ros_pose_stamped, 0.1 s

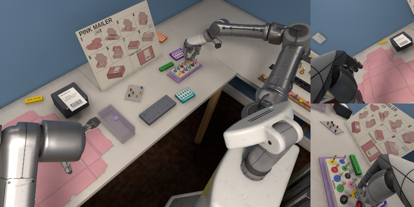R 531 -580 56, 6 3 -100, 87 48 7, 0, tips 17 39 134, 18 61 136, 7 48 73, -11 45 65. L 509 281 335, 0 0 -100, -100 0 0, 104, tips 9 10 133, 25 -112 135, 6 -113 135, -11 -113 131. Camera 143 417 977, 30 -54 -78, -82 -56 7
right_pose: {position: {x: 0.5306, y: -0.5800, z: 0.0562}, orientation: {x: 0.507, y: 0.861, z: 0.027, w: 0.018}}
right_gripper: {position: 0.0000}
right_thumb: {thumb_x: 0.0166, thumb_y: 0.0390, thumb_z: 0.1343}
right_index: {index_x: 0.0178, index_y: 0.0606, index_z: 0.1364}
right_middle: {middle_x: 0.0071, middle_y: 0.0477, middle_z: 0.0731}
right_ring: {ring_x: -0.0106, ring_y: 0.0448, ring_z: 0.0650}
left_pose: {position: {x: 0.5090, y: 0.2808, z: 0.3346}, orientation: {x: -0.707, y: 0.707, z: 0.001, w: 0.000}}
left_gripper: {position: 0.1037}
left_thumb: {thumb_x: 0.0088, thumb_y: 0.0099, thumb_z: 0.1331}
left_index: {index_x: 0.0249, index_y: -0.1125, index_z: 0.1348}
left_middle: {middle_x: 0.0065, middle_y: -0.1126, middle_z: 0.1353}
left_ring: {ring_x: -0.0114, ring_y: -0.1132, ring_z: 0.1313}

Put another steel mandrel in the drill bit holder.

right_pose: {position: {x: 0.5304, y: -0.5798, z: 0.0560}, orientation: {x: 0.507, y: 0.861, z: 0.027, w: 0.018}}
right_gripper: {position: 0.0061}
right_thumb: {thumb_x: 0.0156, thumb_y: 0.0344, thumb_z: 0.1343}
right_index: {index_x: 0.0168, index_y: 0.0662, index_z: 0.1359}
right_middle: {middle_x: 0.0071, middle_y: 0.0472, middle_z: 0.0761}
right_ring: {ring_x: -0.0106, ring_y: 0.0438, ring_z: 0.0680}
left_pose: {position: {x: 0.5089, y: 0.2807, z: 0.3346}, orientation: {x: -0.707, y: 0.707, z: 0.001, w: 0.000}}
